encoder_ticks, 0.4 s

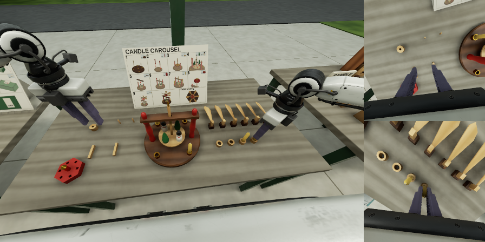R joints 104 74 -116 114 -92 77 8, 390 -365 52, 0 0 -100, 52 -86 0, 13. L joints 110 57 -109 102 -80 86 38, 459 300 146, 0 0 -100, -9 -100 0, 45. Torso joints 299. Base. Head -6 52. Camera 145 -7 502, 62 -6 -78, -10 -100 0
3232,2887,723,3341,1007,2923,2140,13,3302,2693,808,3208,1142,3026,2481,45,299,0,0,2048,1984,2635

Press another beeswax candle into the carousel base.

3266,2876,761,3340,1046,2981,2145,0,3302,2693,808,3207,1142,3026,2480,45,299,0,0,2048,1984,2635
